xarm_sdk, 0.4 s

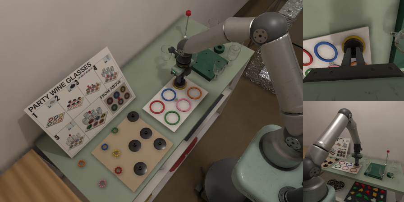R 580 -61 50, 0 0 -100, -11 -99 0, 12. Camera 232 568 976, 35 -40 -85, -76 -65 -1
arm.set_servo_cartesian([580.1, -61.2, 49.5, -179.9, -0.1, -6.6])
arm.set_gripper_position(94)

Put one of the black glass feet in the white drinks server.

arm.set_servo_cartesian([579.8, -61.2, 32.6, -179.9, -0.2, -6.5])
arm.set_gripper_position(217)
